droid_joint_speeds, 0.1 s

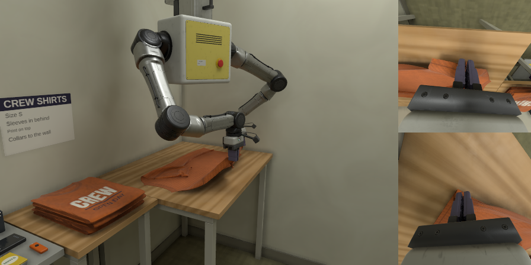R joints -47 61 -10 110 40 -64 -37, 90 -476 857, -24 -10 -97, -89 42 18, 3. L joints -40 13 -88 104 -39 -90 101, -211 -42 929, -2 0 -100, -22 97 0, 5. Torso joints 551. Base. Camera -979 863 1302, 72 -66 -21, -67 -74 1

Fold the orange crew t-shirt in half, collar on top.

[-0.33, -0.02, 0.15, -0.05, -0.09, 0.47, -0.03, 0.95, 0.00, -0.09, -0.03, -0.35, -0.08, 0.18, 0.15, 0.95, 0.001, 0.000, 0.000, 0.00]
